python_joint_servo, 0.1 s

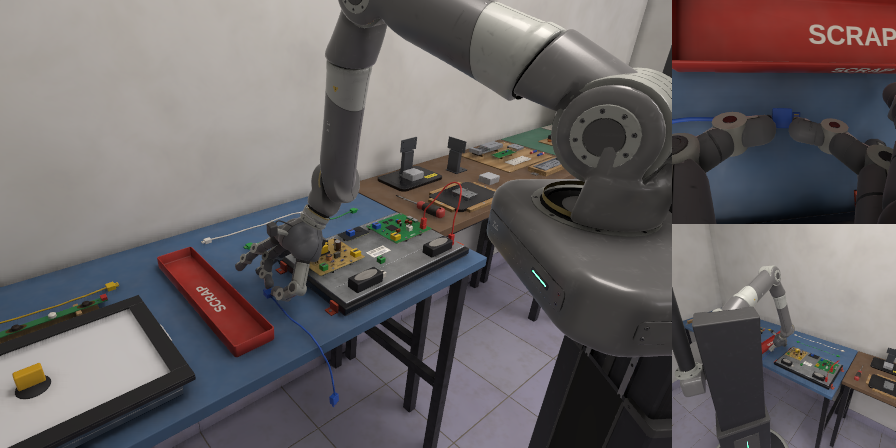R joints 47 64 -9 103 78 45 -88, 490 -353 837, 51 18 -84, 49 -87 11, 10, tips 0 -19 158, 30 95 176, 0 14 161, -30 95 176. Torso joints 918. Base. Camera 436 501 1447, -9 -88 -46, -100 9 3
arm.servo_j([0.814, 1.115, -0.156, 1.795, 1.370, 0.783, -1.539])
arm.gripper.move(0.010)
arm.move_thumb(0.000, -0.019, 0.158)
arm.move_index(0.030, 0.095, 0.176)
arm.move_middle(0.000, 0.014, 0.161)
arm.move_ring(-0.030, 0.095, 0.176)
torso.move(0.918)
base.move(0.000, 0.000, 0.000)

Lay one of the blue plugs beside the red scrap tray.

arm.servo_j([0.845, 1.194, -0.140, 1.708, 1.380, 0.808, -1.569])
arm.gripper.move(0.000)
arm.move_thumb(0.000, -0.014, 0.155)
arm.move_middle(0.000, 0.006, 0.156)
arm.move_ring(-0.030, 0.096, 0.175)
